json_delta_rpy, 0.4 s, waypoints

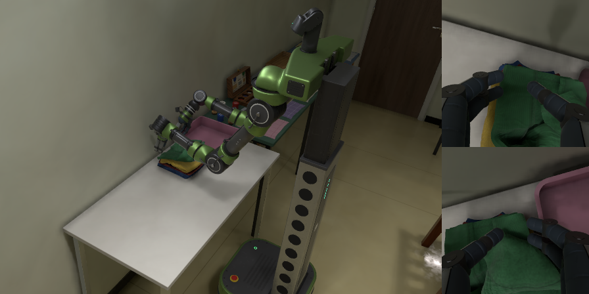R 680 -68 128, 25 11 -96, -13 -98 -15, 30, tips 0 -24 145, 12 23 146, -12 23 146. L 678 96 124, 26 -10 -96, 15 -98 15, 30, tips 0 24 145, 12 -23 146, -12 -23 146. Base. Camera -409 1514 1328, 39 -74 -55, -86 -51 8

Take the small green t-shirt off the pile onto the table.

{"right": {"position": {"x": -6.7, "y": -5.7, "z": 10.4}, "rotation": {"roll": -0.4, "pitch": 0.3, "yaw": -0.5}, "thumb": {"thumb_x": 0.0, "thumb_y": -0.1, "thumb_z": 0.0}, "index": {"index_x": 0.0, "index_y": 0.4, "index_z": 0.1}, "middle": {"middle_x": 0.0, "middle_y": 0.4, "middle_z": 0.1}}, "left": {"position": {"x": 1.5, "y": 6.0, "z": -4.8}, "rotation": {"roll": -2.5, "pitch": -1.4, "yaw": -3.4}, "grip": 0.18, "thumb": {"thumb_x": 0.0, "thumb_y": -4.9, "thumb_z": -0.6}, "index": {"index_x": 0.0, "index_y": 4.7, "index_z": -0.6}, "middle": {"middle_x": 0.0, "middle_y": 3.9, "middle_z": -0.5}}}
